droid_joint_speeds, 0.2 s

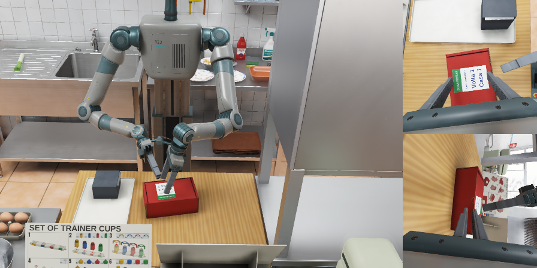R joints 8 30 -56 113 -31 -40 -22, 551 -41 86, 84 41 -35, 37 2 93, 12. L joints 44 10 -44 83 46 -93 -33, 661 -1 123, 9 -30 -95, -98 -20 -3, 98. Torso joints 927. Base. Camera 2089 95 1264, -85 3 -53, 2 100 3

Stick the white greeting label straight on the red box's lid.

[-0.02, 0.32, 0.04, 0.40, 0.20, -0.14, -0.04, 0.59, -0.08, 0.28, 0.13, 0.57, 0.18, -0.31, 0.17, 0.23, 0.001, 0.000, 0.000, 0.00]
